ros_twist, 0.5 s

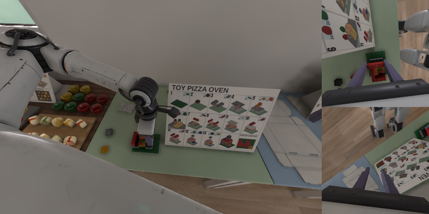R 400 -301 318, 0 0 -100, 46 89 0, 44. L 326 139 83, 0 0 -100, -96 -27 0, 62. Base. Head 20 50. Camera 142 26 531, 60 22 -77, 34 -94 0

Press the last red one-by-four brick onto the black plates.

right_twist: {linear: {x: 0.000, y: 0.000, z: 0.000}, angular: {x: 0.00, y: 0.00, z: 0.00}}
right_gripper: {position: 0.044}
left_twist: {linear: {x: -0.004, y: -0.005, z: -0.008}, angular: {x: 0.01, y: -0.01, z: 0.00}}
left_gripper: {position: 0.050}
cmd_vel: {linear: {x: 0.000, y: 0.000}, angular: {z: 0.000}}
head: {pan: 0.00, tilt: 0.00}
